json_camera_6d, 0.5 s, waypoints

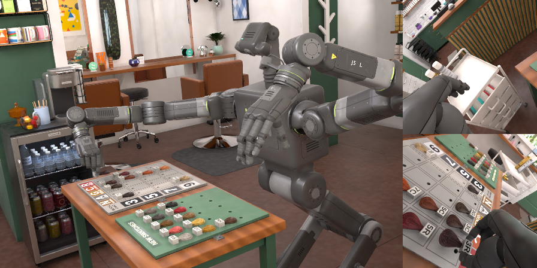R -397 142 1655, 8 96 26, 53 18 -83, 9, tips 15 30 124, 16 63 125, 7 45 63, -10 43 56, -22 42 51. L 132 34 929, 8 96 26, 84 -20 50, 96, tips 15 12 123, 21 -106 124, 4 -106 125, -13 -107 122, -28 -104 102. Base. Camera 1430, -8 -96 -26
{"right": {"position": [-0.397, 0.142, 1.655], "rotation": [0.844, -0.205, 0.495, 0.529, 0.178, -0.829], "gripper": 0.009, "thumb": [0.015, 0.030, 0.124], "index": [0.016, 0.063, 0.125], "middle": [0.007, 0.045, 0.063], "ring": [-0.010, 0.043, 0.056], "little": [-0.022, 0.042, 0.051]}, "left": {"position": [0.132, 0.034, 0.929], "rotation": [-0.532, -0.177, 0.828, 0.843, -0.205, 0.497], "gripper": 0.096, "thumb": [0.015, 0.012, 0.123], "index": [0.021, -0.106, 0.124], "middle": [0.004, -0.106, 0.125], "ring": [-0.013, -0.107, 0.122], "little": [-0.028, -0.104, 0.102]}, "base": [0.000, 0.000, 0.000]}

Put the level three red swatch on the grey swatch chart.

{"right": {"position": [-0.394, 0.153, 1.663], "rotation": [0.845, -0.205, 0.495, 0.529, 0.178, -0.829], "gripper": 0.000, "thumb": [0.018, 0.045, 0.119], "index": [0.018, 0.047, 0.120], "middle": [0.006, 0.044, 0.063], "ring": [-0.010, 0.043, 0.056], "little": [-0.021, 0.042, 0.051]}, "left": {"position": [0.132, 0.034, 0.929], "rotation": [-0.532, -0.176, 0.829, 0.843, -0.205, 0.497], "gripper": 0.096, "thumb": [0.015, 0.012, 0.123], "index": [0.021, -0.106, 0.124], "middle": [0.004, -0.106, 0.125], "ring": [-0.013, -0.107, 0.122], "little": [-0.028, -0.104, 0.102]}, "base": [0.000, 0.000, 0.000]}
